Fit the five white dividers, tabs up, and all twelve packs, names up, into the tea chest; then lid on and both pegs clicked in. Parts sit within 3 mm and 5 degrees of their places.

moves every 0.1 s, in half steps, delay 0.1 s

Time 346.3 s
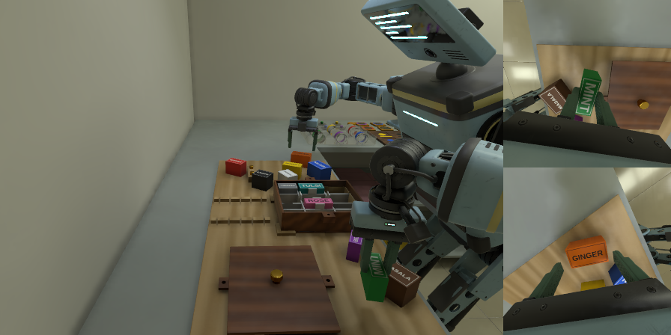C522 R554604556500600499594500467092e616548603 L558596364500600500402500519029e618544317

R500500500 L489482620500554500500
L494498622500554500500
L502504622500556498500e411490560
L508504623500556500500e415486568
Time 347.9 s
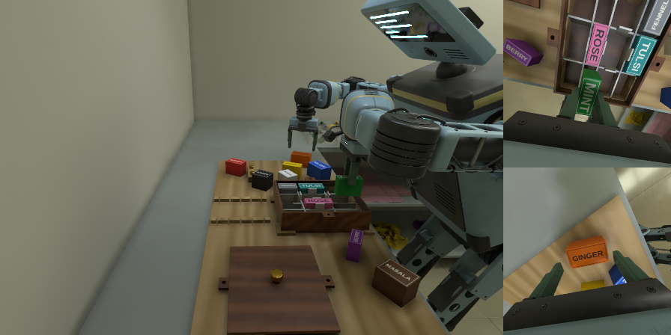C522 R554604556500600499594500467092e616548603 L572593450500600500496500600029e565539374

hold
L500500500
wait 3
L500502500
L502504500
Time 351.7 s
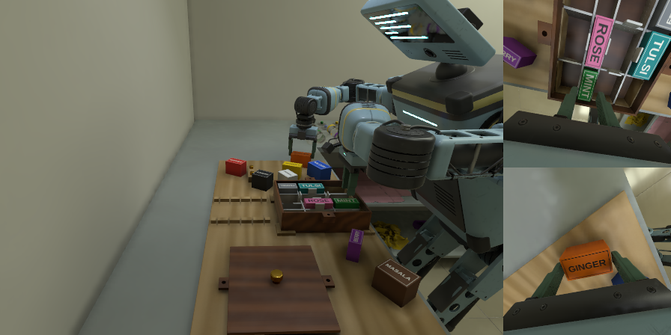C522 R555613556500600499594500466087e616550603 L572601450501600500496500600035e564544374

R500500500
R500500500500500500497
hold
R500500500500500500497
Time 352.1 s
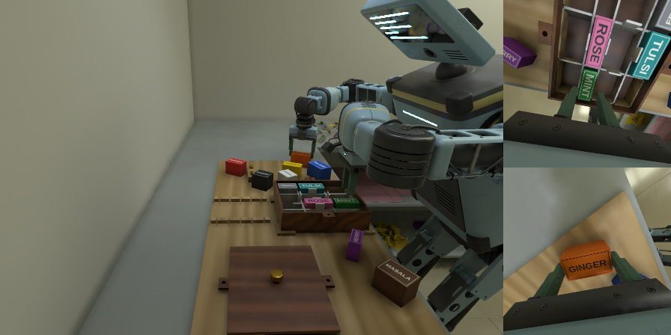C522 R555613556500600499594500466081e616550603 L572601450501600500496500600035e564544374

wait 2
R500488500500500500497 L496500492500504500529
R500474498 L491500480500508500500
R496450490500498500500 L482502449500518500500
R489432475e476482493 L474504419500530500500
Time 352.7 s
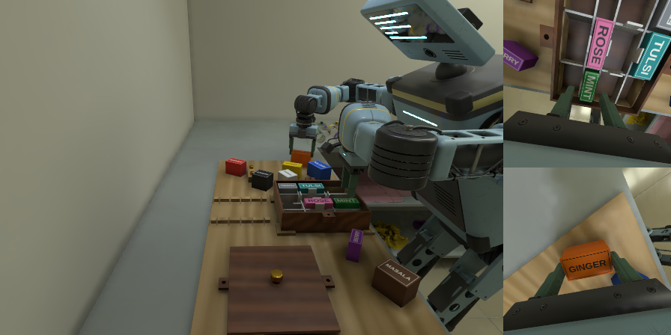C522 R555611556500600499594500466080e616549603 L571601449501600500498500600055e565544372

R478422447500496500500 L471506393500542500500
R468424418500492500500 L474506377500548500500e563498385
R463442396500490500500 L486508371500550500500e577500383
R461458384500490500500 L498506372500550500500e589502390
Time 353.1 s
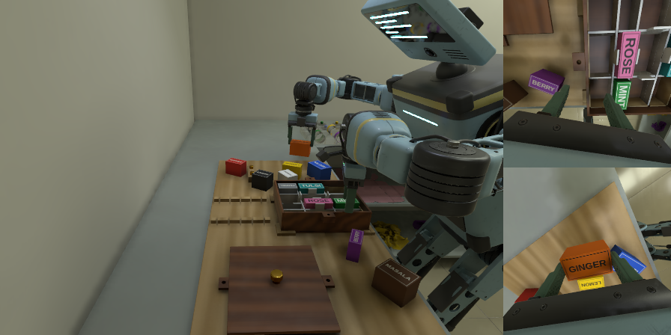C522 R550596546500600498595500470080e607546599 L566602427501600500526500597064e574544351

R468480378500490500500 L512506374500550500500e599504398
R474496379500490500500 L524506375500550500500e613504403
R478504379500488500500 L536506376498550502500e624504414
R482502379500488500500 L544506380498548502500
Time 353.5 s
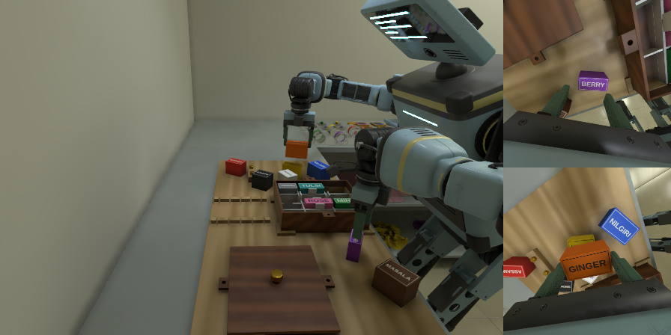C522 R544591520500600499597499477080e584544586 L568603400501600501559499581064e596545329

R489504379500490500500 L545506398498542500500
R495504380498490502500 L540506422500532498500
R499504382498488502500 L526504455500518500500
R503504382500488500500e449494400 L511502480498508500500
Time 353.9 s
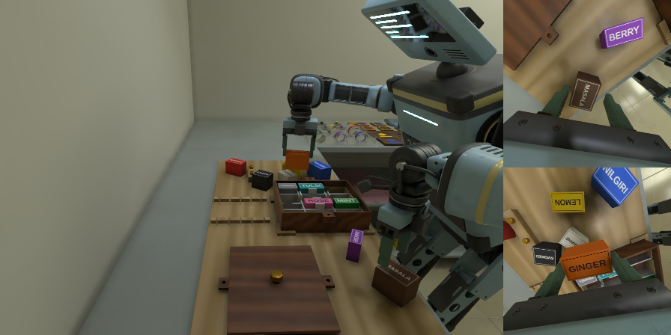C522 R541591494500600499599499485080e568544566 L577605378500600501581500559064e622546316

R509502380500490500500e457492398 L502500494
R515502381498490500500e465496398
R523504381498488500500e473498395
R529504385500488502500
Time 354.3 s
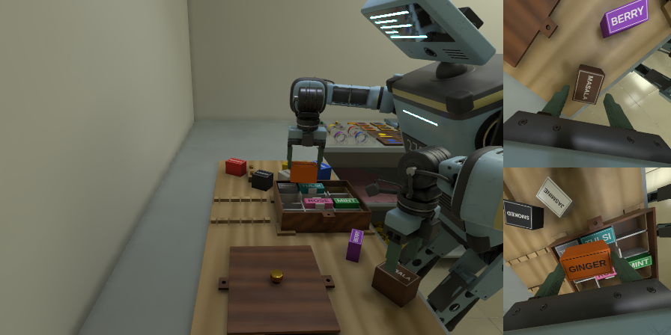C522 R543592468501600498600499493080e558544544 L578605376500600500583500556064e625546315

R531502389500490502500
R533504399500492500500
R525502425498492500500
R518502453
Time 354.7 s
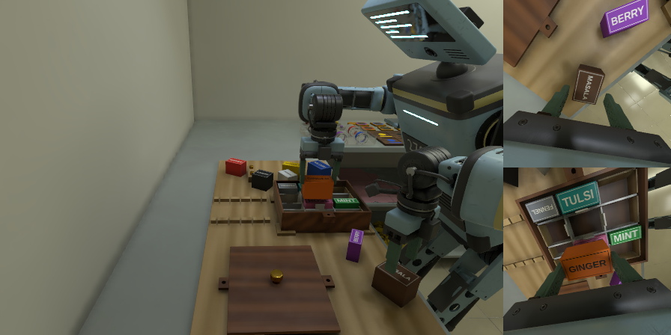C522 R550593445501600499600499501080e555544522 L578605376500600500583500556064e625546315

R507502478
R502502492
hold
hold
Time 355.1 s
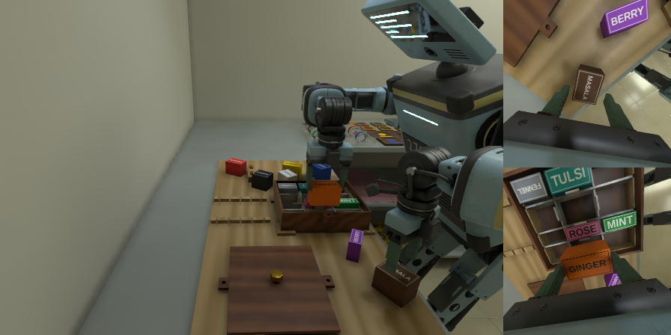C522 R552593438501600498600499503080e556544516 L578605376500600500583500556064e625546315

hold
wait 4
R500502502
R500504502
R500512502
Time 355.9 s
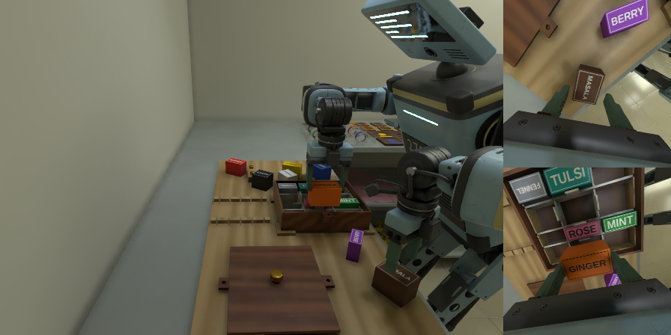C522 R552593438501600498600499503080e556544516 L578605376500600500583500556064e625546315

R502520500
R502530500e500508500
R500536500
R498540500
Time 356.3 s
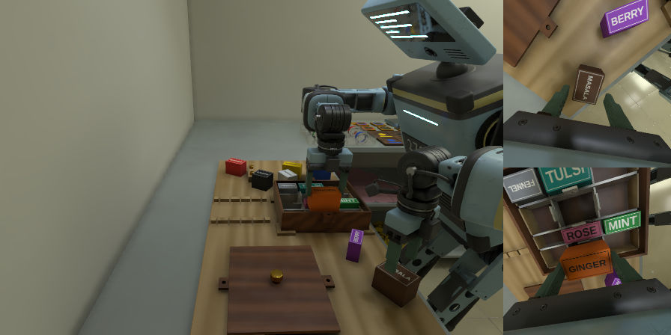C522 R552598438501600498600499503080e556546516 L578605376500600500583500556064e625546315

R500542502
R500540500
R500538500500498500500
R502532500
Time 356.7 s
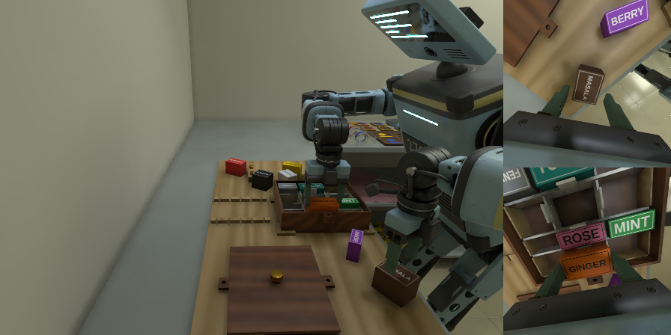C522 R552607438501600498600499503080e556551517 L578605376500600500583500556064e625546315

R500524500
R500514500
R500508500
hold
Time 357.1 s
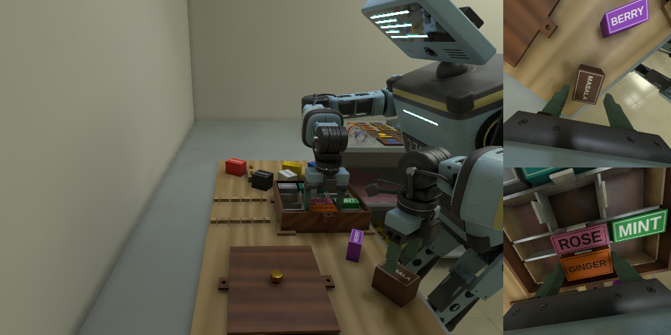C522 R552612438501600498600499503080e556554516 L578605376500600500583500556064e625546315

hold
hold
R500500500500500500507
hold
hold
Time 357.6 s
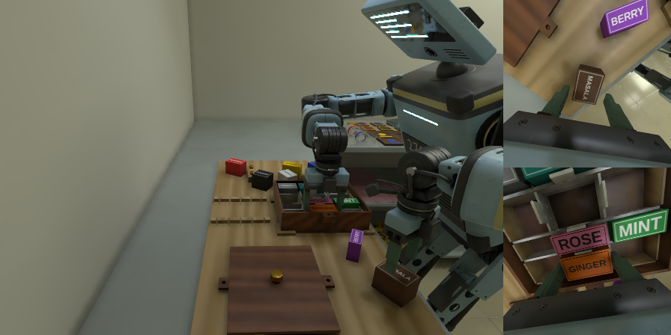C522 R552612438501600498600499503087e556554516 L578605376500600500583500556064e625546315

hold
R500496500 L500502500
R500492500 L500504502
R500482500 L500512502502500500500
R500470500 L502520502
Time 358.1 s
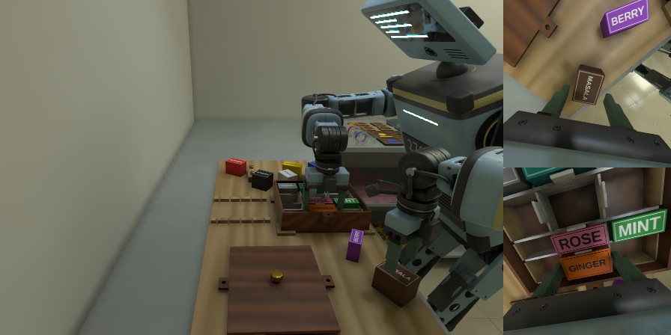C522 R552611438501600498600499503087e556554516 L578605376500600500583500556064e625546315

R500462500 L502526500
R500460500 L500528500
R500466500 L500524500500500500497
R500476500 L500516500
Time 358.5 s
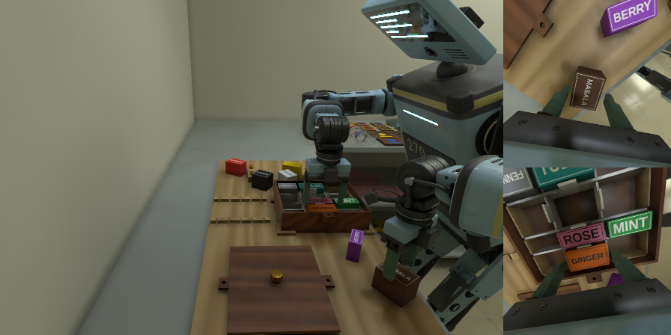C522 R552604438501600498600499503087e556550517 L579610376500600501583500556064e625548315

R500486500 L500508500500500500497
L500502500500500500497
hold
L500500500500500500497
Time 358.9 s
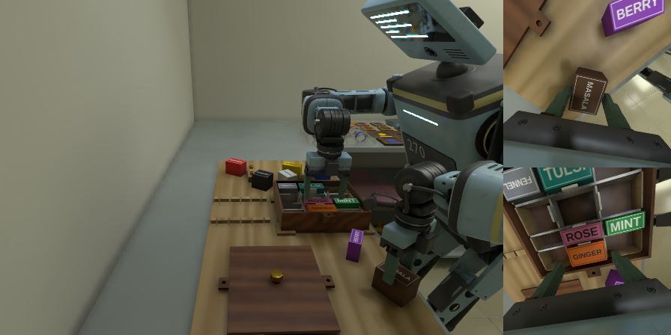C522 R552600438501600498600499503087e556548516 L579613376500600501583499556058e625548315

hold
L500500500500500500497
hold
L500500500500500500497
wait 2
R496500506500502500500 L500488500
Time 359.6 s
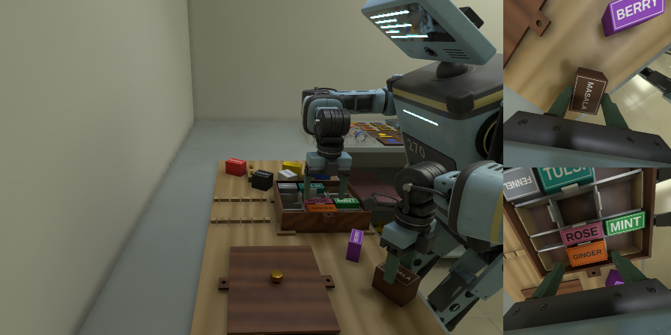C522 R552600438501600498600499503087e556548516 L579613376500600501583499556053e625548315

R489500516500504500497e497492514 L500472500
R472502539500506500500 L496446506500498500500
R455502564500510500497 L491428518500494500500e478476507
R438502585500514500500 L476420547500486500500
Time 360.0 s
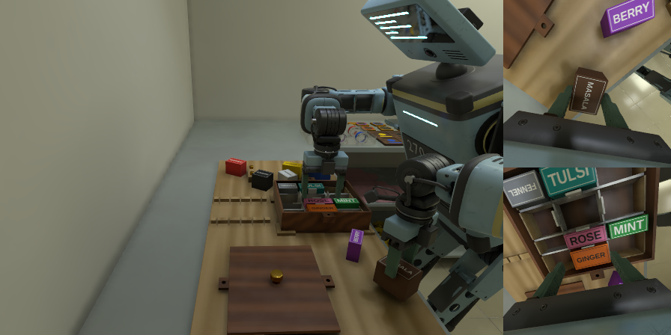C522 R550601442501600498600499501084e555548520 L578607376500600501582499557053e625547315

R429506599500516500500 L462426576500474500500
R427510605502518500500 L457448604500466500500
R425504605502518500500 L457472618500460500500e366474576
R425502603500518500500 L464492625500458500500e374478586
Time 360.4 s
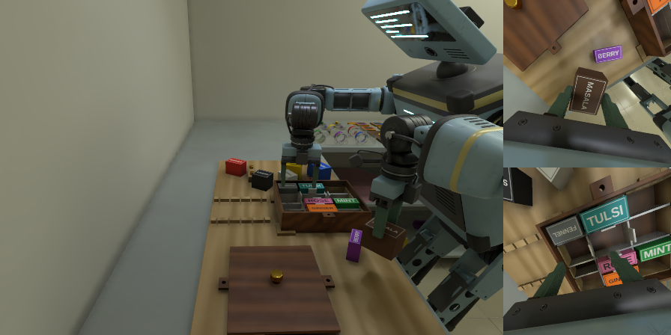C522 R535602462501600498599499489082e557548537 L571592391500600501571500570053e606541323

R427502603500516500500 L472500625500456500500e388482595
R427502603500516500500 L482502625500456500500e401482602
R427506603500518500500 L490506626500458500500
R427506603500518502500 L500506626502458500500
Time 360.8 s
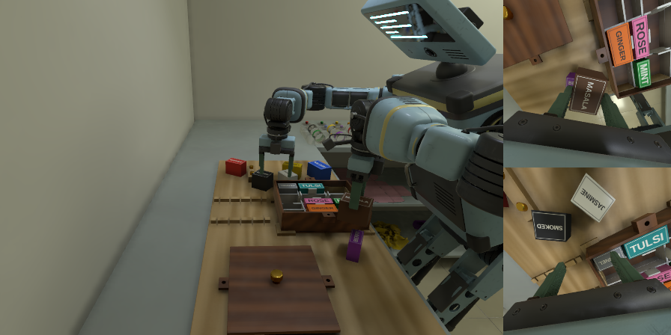C522 R521602481501600498598499479082e560548550 L565591415500600500549500587053e581537343

R427504603502516502500e511496529 L508504627502458500500
R427502605502516500500e507494516 L518504625502458500500
R427502603500518500500e502496506 L525504619502460500500
R427504601500518502500 L525504601502466500500
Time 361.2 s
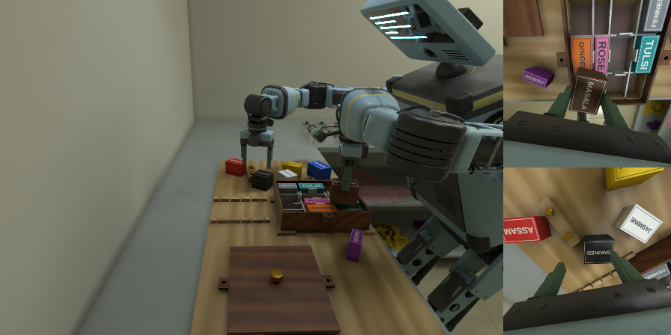C522 R503603506501600499594499465082e563548556 L566592445501600500517500599053e567535368

R432506595502516502500 L522506577500474500500
R440502579502514500500 L514502545500484502500
R455502560500510500500 L507502516
R474502533500506502500 L502502502502498500500
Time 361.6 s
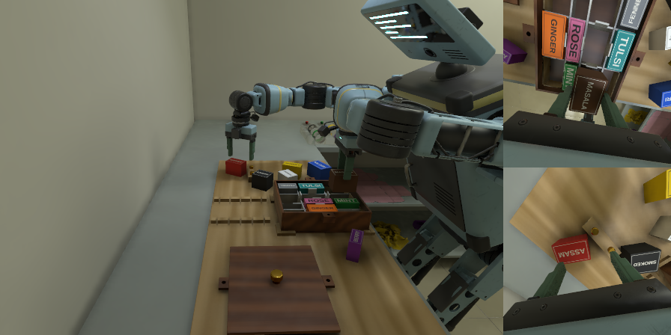C522 R489604527501600498589499454082e561549553 L571593462500600500497500600053e563534386

R487502511
hold
hold
hold
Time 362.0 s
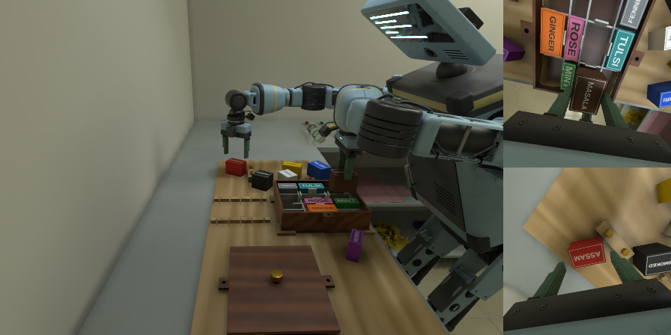C522 R485605531500600498587499451082e560549551 L571593463500600501496499600053e563535386

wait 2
L500502500
L500506500
L500514500e500500502
L500522500
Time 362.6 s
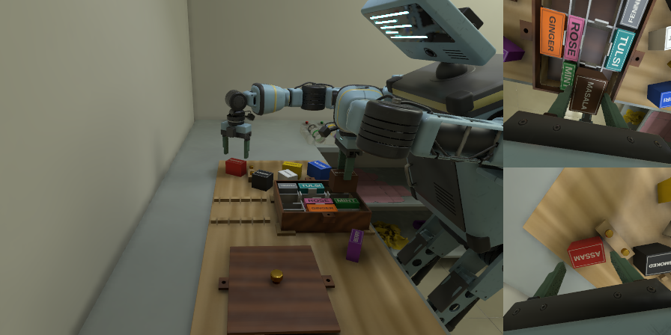C522 R485605531500600498587499451082e560549551 L571594463500600501496499600053e562535386

L500532500
L500538500
L500540500
L500538500
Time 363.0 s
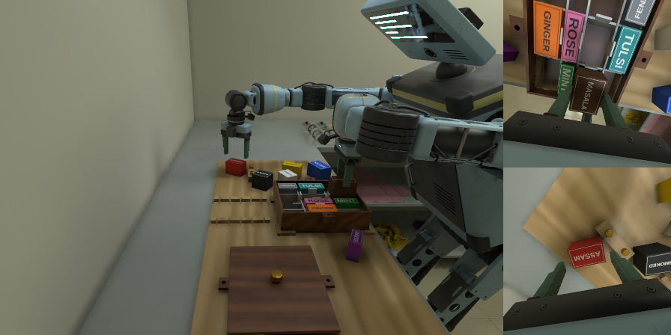C522 R485605531500600498587499451082e560549551 L571600463500600501496499600053e562538387

L500532500
L500526500
L500518502
L500508500
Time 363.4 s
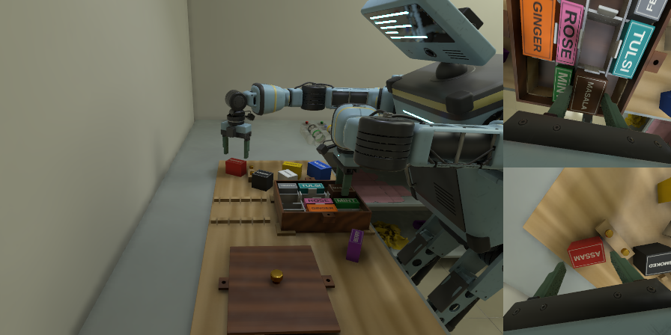C522 R485605531500600498587500451082e560549551 L571607463500600501496499600053e562542387

L500502500
hold
hold
L500500500500500500506
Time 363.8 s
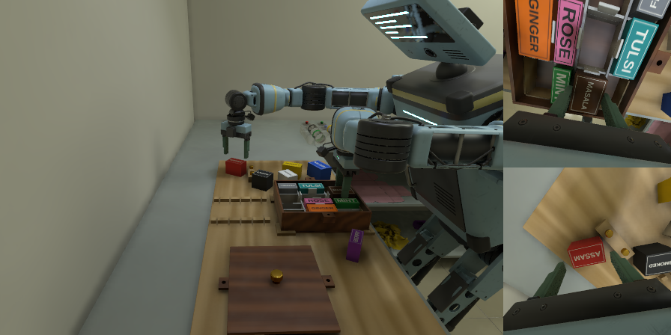C522 R485605531500600498587500451082e560549551 L571608463500600501496499600053e562543387

hold
hold
hold
L498498500
R500504500 L498494500
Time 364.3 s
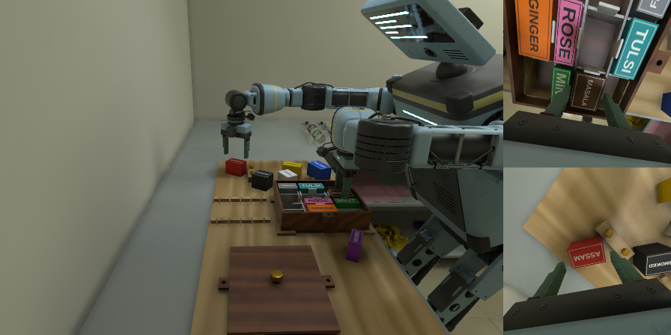C522 R485605531500600498587499451082e560549551 L571608463500600501496499600059e562543387

R500512500 L500488500
R500520502 L502480500
R500526502 L500474500
R500528500 L500474500
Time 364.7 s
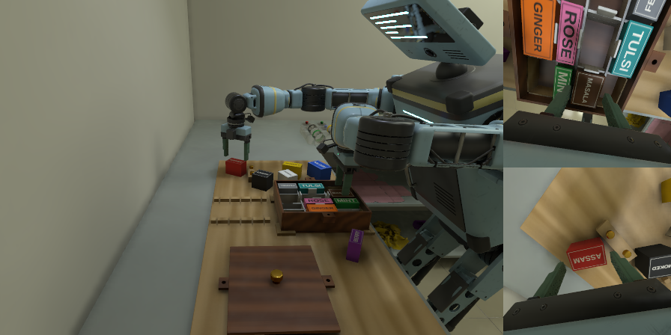C522 R485608532500600498587499451082e560550551 L571605463500600501496499600059e562542387

R500524498500500500497 L500478500
R500514498 L500484500
R500508500500500500497 L500492500
L500498500
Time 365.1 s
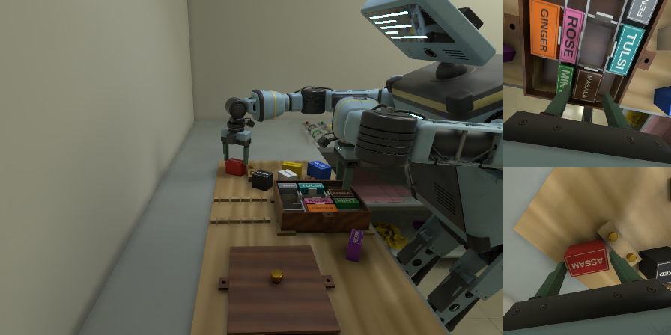C522 R485612531500600498587499451076e560552550 L571601463500600501496499600059e562539387

R500500500500500500497
hold
R500500500500500500497
hold
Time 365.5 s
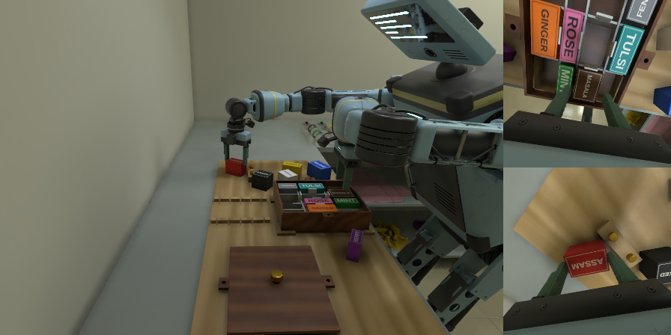C522 R485612531500600498587499451072e560553550 L571601463500600501496499600059e562539387

R500500500500500500497
L500500500
hold
R500500500500500500497
R500494500 L500494496500502500500
R500482500 L498482492500506500500
R502460500 L497466476500518500497e507474476
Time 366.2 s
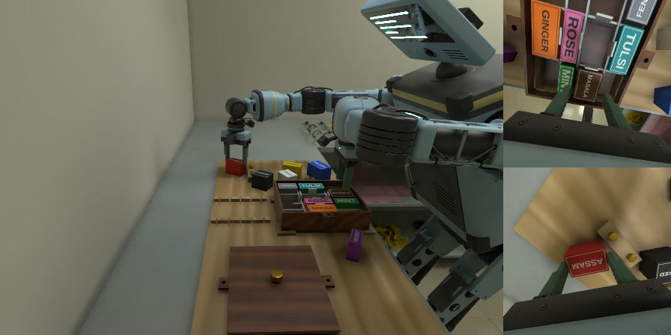C522 R485611531500600498587499451070e560553550 L571600462500600501497499600059e562539386

R502438498 L494452452498536500500
R511424488498498500500 L491456430500552500497
R525422473500496500500e505458522 L490478415500564498500
R542434454500492500500 L490496409500570498497
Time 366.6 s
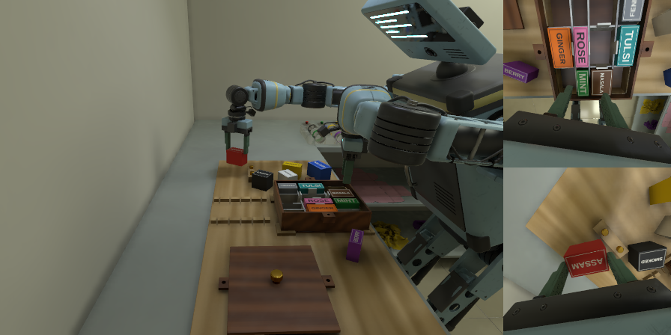C522 R487598530500600498588499452070e561547552 L569591451500600501527499596053e564534376

R563456431500488500500 L492502408498572500500
R580480418500486498500 L494504408498572500497
R586494410500486498500 L496504408500570500500
R588502406500484498500e506500510 L498504408500570500497e554508414
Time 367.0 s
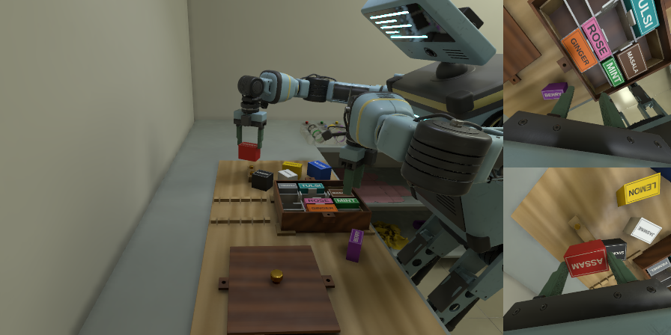C522 R499590517500600498591500459070e564542559 L568592434500600500567499574047e572537357

R588506404500484500500e500498500 L500504408498572500500
R586504406498484500500e494500490 L500502410498572500497
R586504406498484498500e489502477 L502502410500572500500
R588504406500484498500e485502469 L504504410500570500500
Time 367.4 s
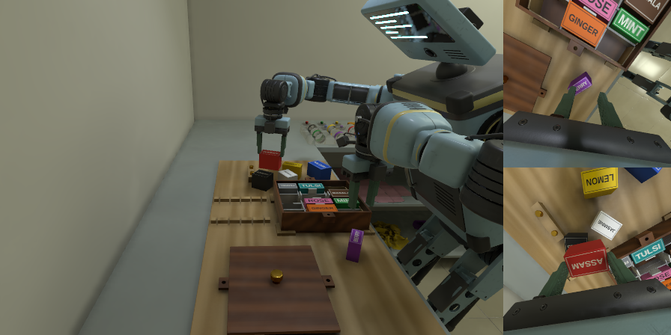C522 R520590495500600499596500471070e564542560 L568592411500600500597500524041e585539339

R588502404500484498500e482500459 L506504412500570500500
R588504406500484500500e480500451 L507504424500560500500
R586502406498484500500e481498443 L505504442498546502500
R586502408498486498500e481498437 L502504464498530502500
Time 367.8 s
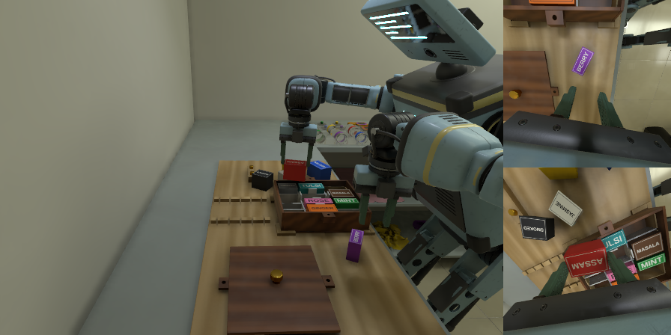C522 R539591475500600499598500482070e561542551 L570593394500600501598500479041e601542325

R586504408500486498500 L501504484
R586506408500484500500 L500504496500504498500
R586502406500484500500
R582502412500486500500 L500500500500500500500
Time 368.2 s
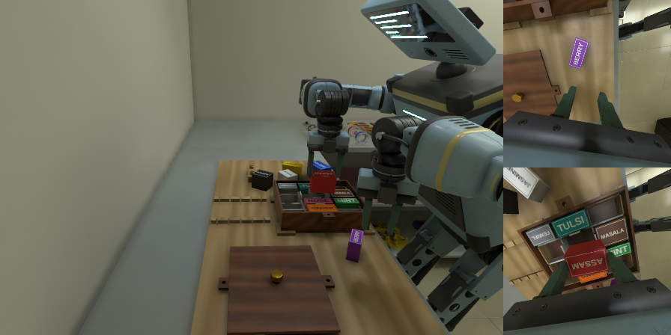C522 R558591455500600499600500494070e557542535 L570594391500600500595500469041e606543323

R574502421498486498500e498494416
R557502441498490498500
R534502464500494500500
R517502483
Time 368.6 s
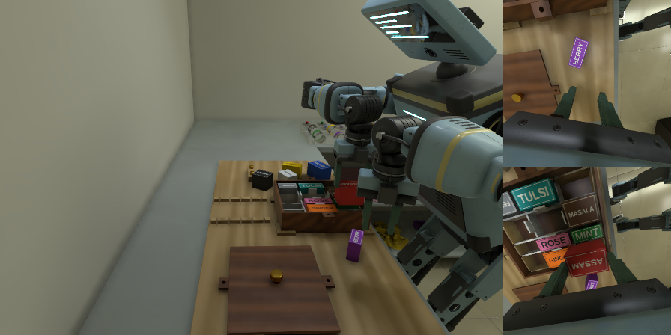C522 R572592440501600499600499502070e556541518 L570594390500600500595500469041e606543323

hold
hold
hold
hold
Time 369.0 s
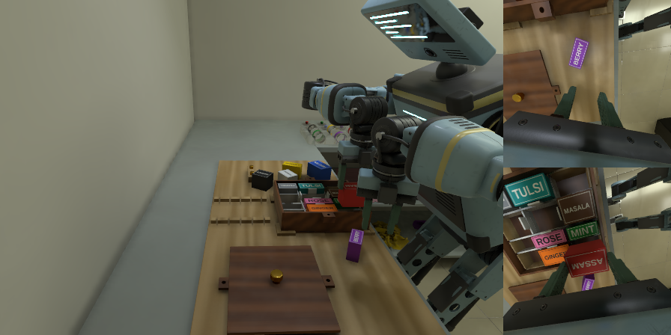C522 R573592439501600499600499503070e556541515 L570594391500600500595500469041e606543323

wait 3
R500502500500498500500
R500506500
R502512502
R502520502
R500528500
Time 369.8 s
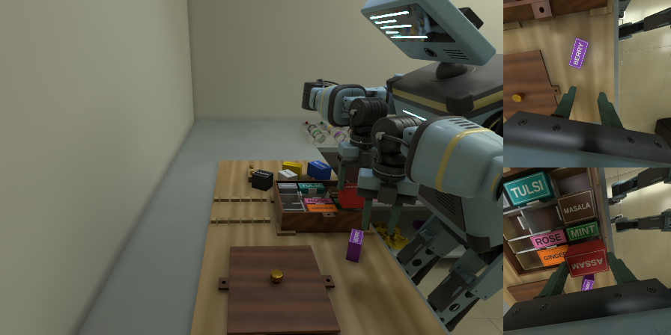C522 R573593439501600499600499504070e556542515 L570594391500600500595500469041e606543323

R500534500
R500536500
R500536500
R500532500
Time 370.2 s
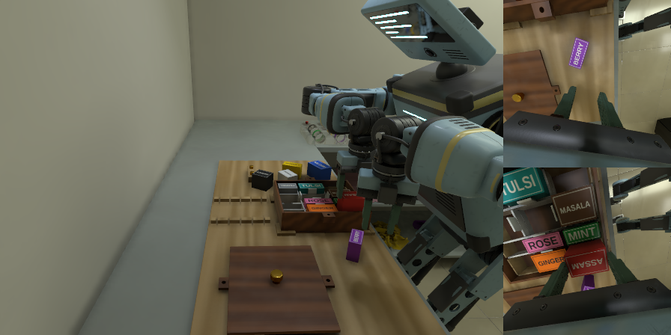C522 R573600439501600499600499504070e556546515 L570594391500600500595500469041e606543323

R500526500
R500516500
hold
R500502500
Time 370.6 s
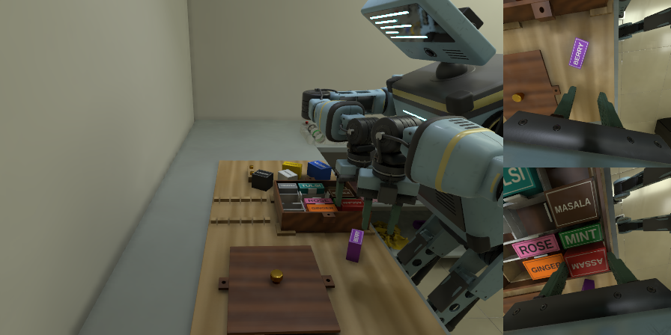C522 R573606439501600499600499503070e556549515 L570594391500600500595500469041e606543323

hold
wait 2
R500500500500500500506
hold
hold
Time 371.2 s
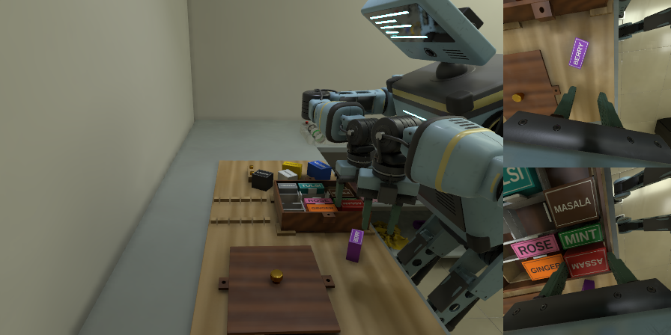C522 R573606439501600499600499503073e556550515 L570594391500600500595500469041e606543323

hold
R500494502
R498484504
R491476516500502500505
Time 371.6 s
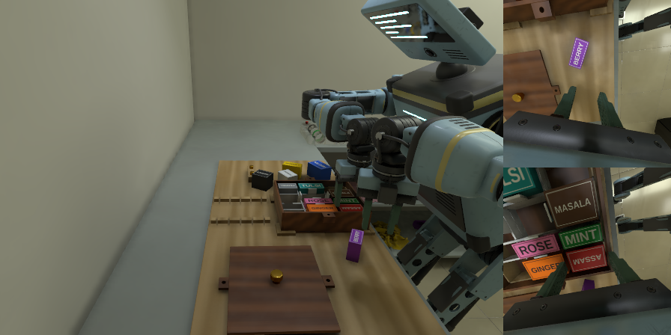C522 R573605439501600499600499503076e556549515 L570594391500600500595500469041e606543323

R482476537500506500500
R469482567500510500500
R456492596500514500500e503490604
R449500616500516500500e512494623
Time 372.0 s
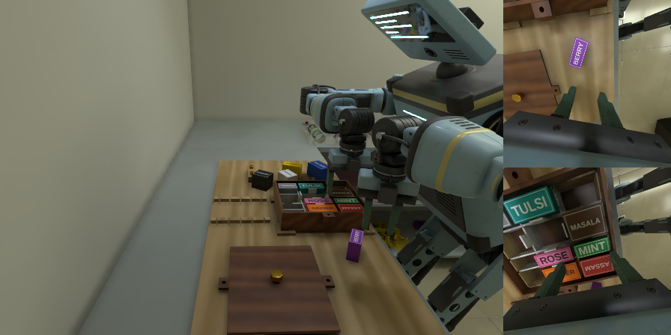C522 R568601450501600499600499498081e555547524 L570594390500600500595500469041e606543323

R448504622500516500500e524500627
R450506624500516500500e536502624
R452506624500516500500
R454506624500518500500 L500502504
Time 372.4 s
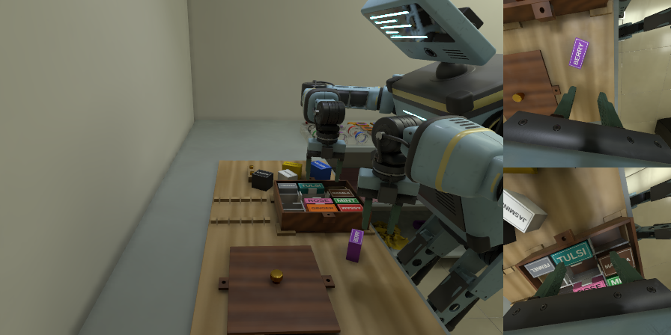C522 R557602476500600498599500486081e560547551 L570594391500600500595500469041e606543323

R456506624502518500500 L500504510500502500500
R458504622502518498500 L495512528500506500500
R460504622500518498500e566496585 L490526552500510500500
R463504618500516500500 L485538565500512500500
